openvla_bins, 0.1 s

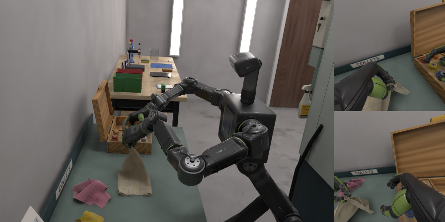R -177 101 1547, -16 87 -46, -99 -12 12, 56, tips 15 11 124, 23 83 125, 7 82 125, -10 40 66, -21 39 59. L -166 155 1399, -11 70 70, 99 4 12, 0, tips 13 -37 124, 23 -50 125, 5 -51 125, -10 -42 56, -22 -42 51. Base. Camera 792, 7 -94 -35

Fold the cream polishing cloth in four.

129 133 125 128 128 128 121 128 128 128 128 128 128 128 128 128 128 128 128 128 128 128 128 128 128 128 128 128 0 128 128 128 128 128 128 128 128 128 128 128 128 128 128 128 128 128 128
